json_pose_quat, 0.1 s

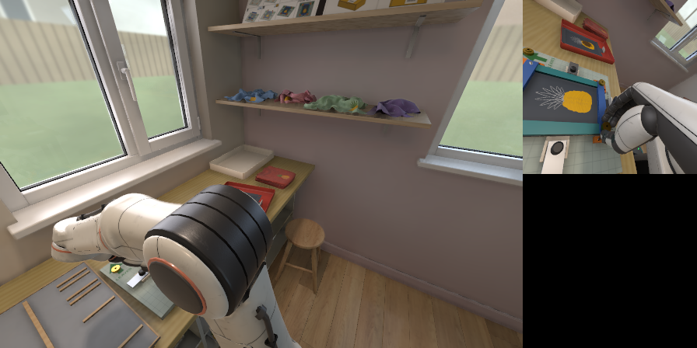R 504 32 866, 1 0 -100, -15 -99 0, 16, tips 21 47 176, 34 85 178, 9 84 177, -14 61 79, -32 59 72. Base. Camera 8 96 1452, 64 -59 -49, -68 -73 0
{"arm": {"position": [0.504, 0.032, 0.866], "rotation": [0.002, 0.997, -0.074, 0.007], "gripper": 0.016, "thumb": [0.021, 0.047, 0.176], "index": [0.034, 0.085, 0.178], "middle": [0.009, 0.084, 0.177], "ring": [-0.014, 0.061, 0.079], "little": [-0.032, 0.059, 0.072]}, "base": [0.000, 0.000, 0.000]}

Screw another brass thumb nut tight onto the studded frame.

{"arm": {"position": [0.503, 0.032, 0.864], "rotation": [0.002, 0.952, -0.305, -0.004], "gripper": 0.001, "thumb": [0.024, 0.063, 0.172], "index": [0.032, 0.076, 0.175], "middle": [0.009, 0.076, 0.173], "ring": [-0.015, 0.061, 0.079], "little": [-0.031, 0.059, 0.072]}}
